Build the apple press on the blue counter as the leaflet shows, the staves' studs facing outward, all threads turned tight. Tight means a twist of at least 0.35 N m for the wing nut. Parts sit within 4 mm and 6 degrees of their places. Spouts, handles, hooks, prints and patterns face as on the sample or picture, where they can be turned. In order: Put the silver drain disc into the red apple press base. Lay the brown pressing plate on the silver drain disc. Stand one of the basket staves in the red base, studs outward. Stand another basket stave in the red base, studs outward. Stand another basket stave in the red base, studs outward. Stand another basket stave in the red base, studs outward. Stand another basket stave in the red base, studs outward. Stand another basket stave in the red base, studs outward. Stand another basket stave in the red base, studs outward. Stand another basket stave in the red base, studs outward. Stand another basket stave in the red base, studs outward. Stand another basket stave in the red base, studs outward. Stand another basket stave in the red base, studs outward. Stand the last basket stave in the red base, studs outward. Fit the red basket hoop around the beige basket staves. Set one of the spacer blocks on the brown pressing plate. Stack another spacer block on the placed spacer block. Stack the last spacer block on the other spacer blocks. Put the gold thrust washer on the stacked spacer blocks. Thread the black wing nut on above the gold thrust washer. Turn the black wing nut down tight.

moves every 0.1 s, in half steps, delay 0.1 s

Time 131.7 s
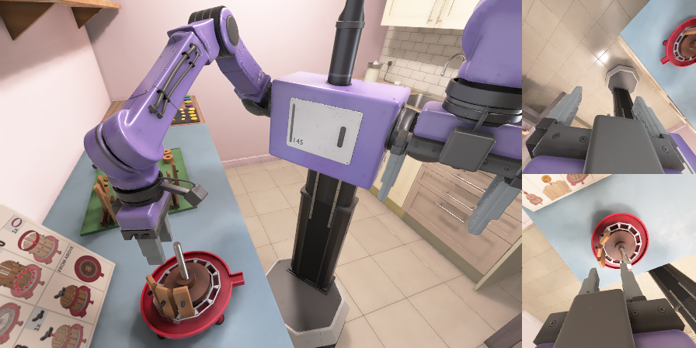C534 R452590325500600499498501600040e474505402 L557553309500600500419500559094e636521322

R403512594500528500500
R403522594500528500500
R403526594501528502500e460490550
R403528594501528502500
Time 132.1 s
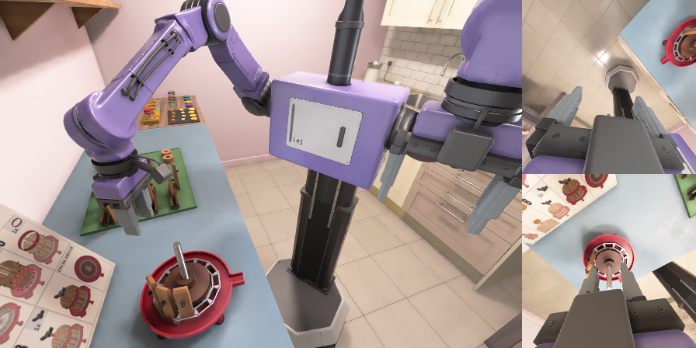C534 R436591340501600499514501599040e468502411 L557553309500600500419500559094e636521322

R403526594501528502500
R403526594500528500500
R406528594502530499500
R405528593502530499500
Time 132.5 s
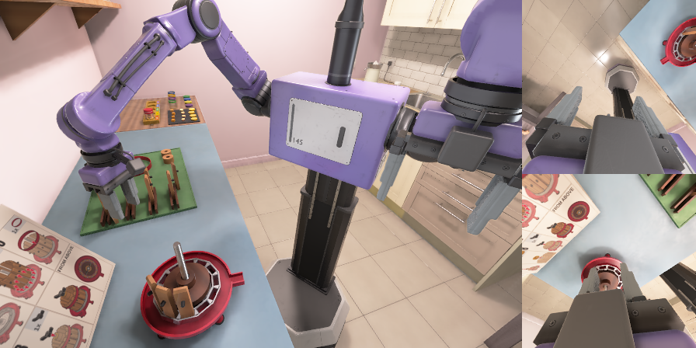C534 R422595354500600499528501596040e463502417 L556553309500600500419500559094e636521322

R405528593501530502500
R405526593501528502500
R405526593501528502500e457520538
R403526594500528500500
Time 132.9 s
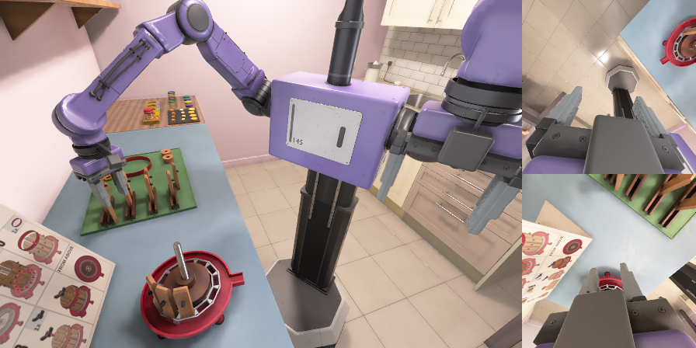C534 R407600369500600500544500590040e457504423 L556553309500600500419500559094e636521322

R403528594500528500500
R403530594500528500500
R407532592501528502500
R411538587501528502500
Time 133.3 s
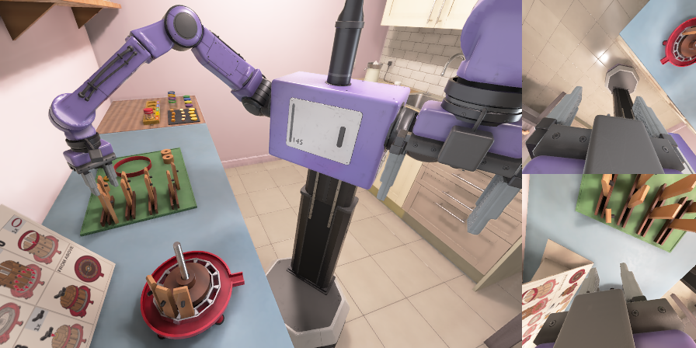C534 R390604385501600499558500582040e449508429 L556553309500600500419500559094e636521322

R429542570501524502500
R451546548501520502500
R475534525
R490518510
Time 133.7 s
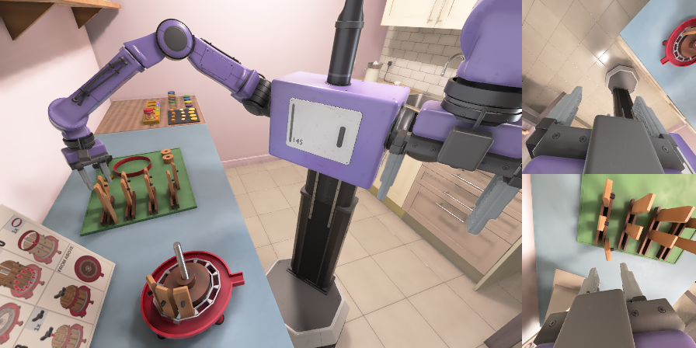C534 R377612398500600500570500571040e442516432 L556553309500600500419500559094e636521322

hold
hold
hold
hold
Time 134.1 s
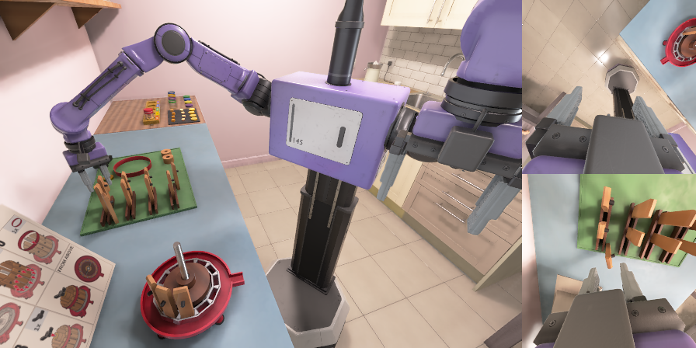C534 R376613399500600500571500570040e442517432 L557553309500600500419500559094e636521322

R500524500
R500546500
R502568499499498498500
R499570498
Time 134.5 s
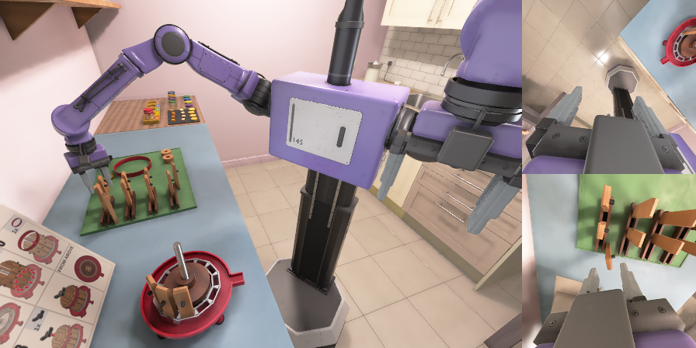C534 R377616399500600500571500571040e441518431 L557553309500600500419500559094e636521322

R500560500
R500544500500500500487
R501526502e492514502
hold
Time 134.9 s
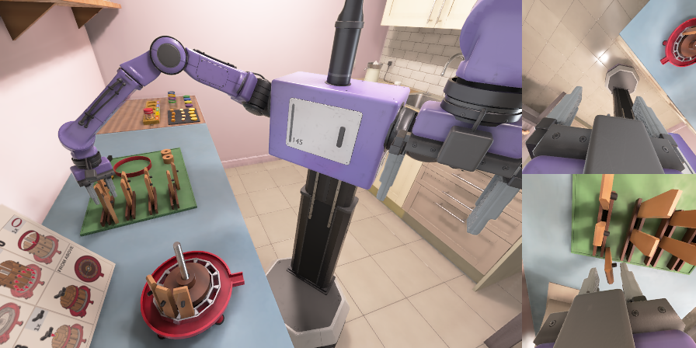C534 R376627398501600500570500571027e438525429 L556553309500600500419500559094e636521322

R500504500
hold
hold
R500500500500500500473
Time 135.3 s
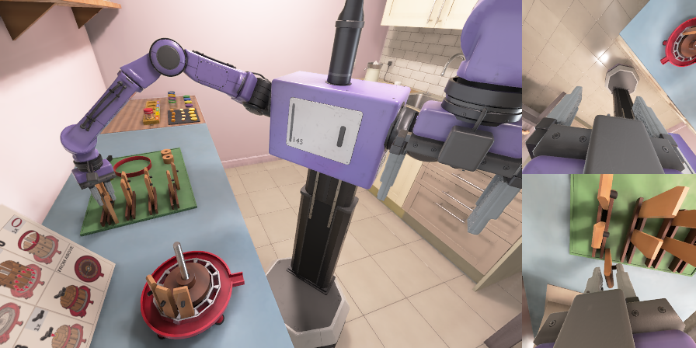C534 R376628398500600500570500571027e437525430 L556553309500600500419500559094e636521322

hold
hold
hold
hold
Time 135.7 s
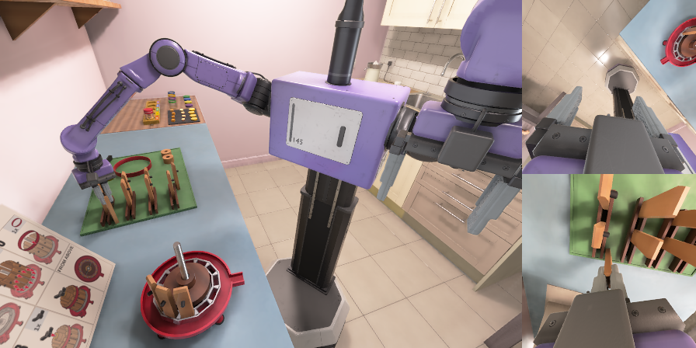C534 R376628398501600500570500571010e437525430 L556553309500600500419500559094e636521322

hold
R500472500
R503446498500498500500
R510430490500484500500
R520436482500470500500
R529452470500458500500
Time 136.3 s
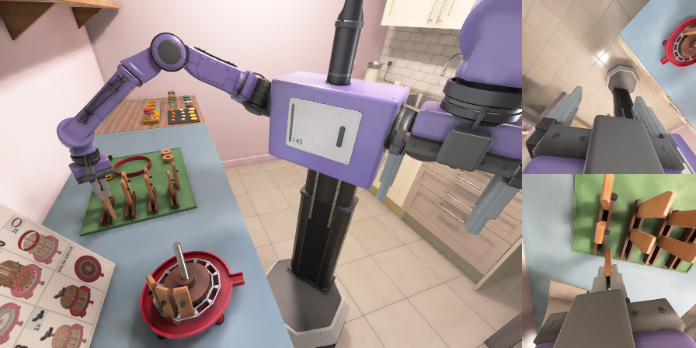C534 R377622398500600500569500572010e439521431 L556553309500600500419500559094e636521322

R536466461500454500500
R542480456500452500500
R544486452502450499500
R546490451500450500500
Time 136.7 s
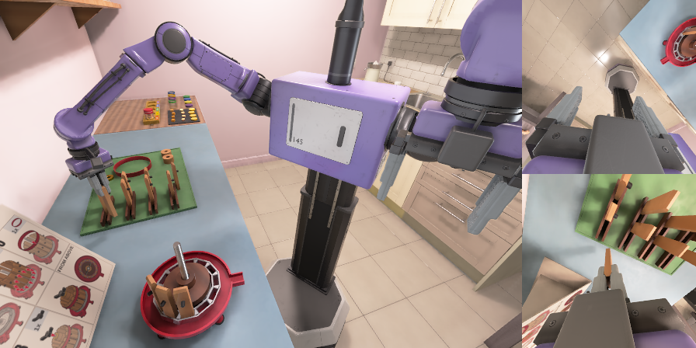C534 R382615392500600500549500587010e442516431 L556553309500600500419500559094e636521322

R546490451500450500500
R547492453499452498500e508492498
R546492451499452498500e507494496
R546492451499452498500e506496494
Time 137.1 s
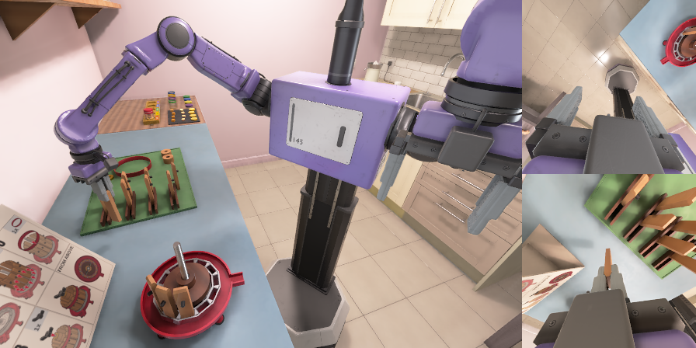C534 R391614383500600500519500598010e444514430 L557553309500600500419500559094e636521322

R544492452500452500500e507494492
R544492452500452500500
R546492451500452500500
R546492451500450500500
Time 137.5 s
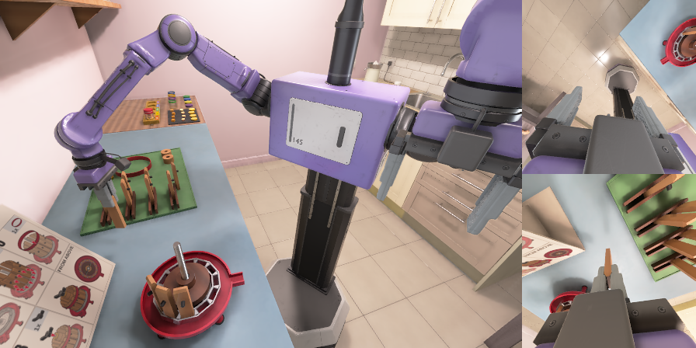C534 R398612375500600500491500600010e446513428 L556553309500600500419500559094e636521322

R546492451500450500500
R546494451500450500500
R546494451500452500500
R546492451499452498500
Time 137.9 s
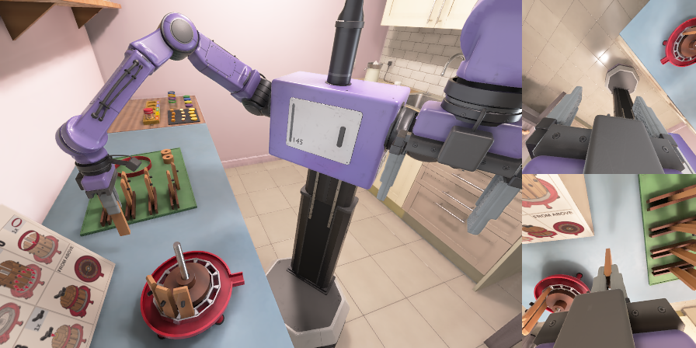C534 R406611367500600500463500593010e447512425 L556553309500600500419500559094e636521322

R544492452500452500500
R544492452500452500500
R544492452500452500500e503508485
R546492451499452498500
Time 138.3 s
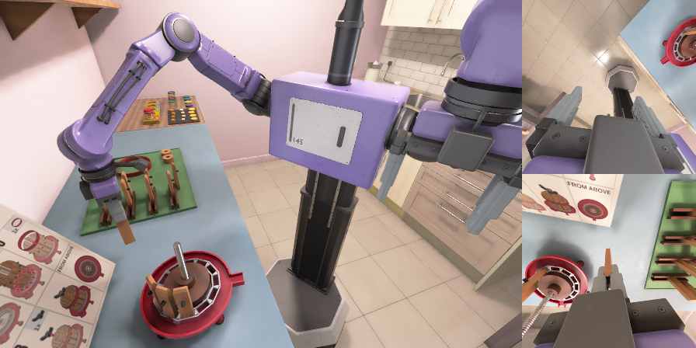C534 R412610360500600501442500581010e448512423 L556553309500600500419500559094e636521322

R546492451499450498500
R546492451500450500500
R544492452498450501500
R546492451498452501500
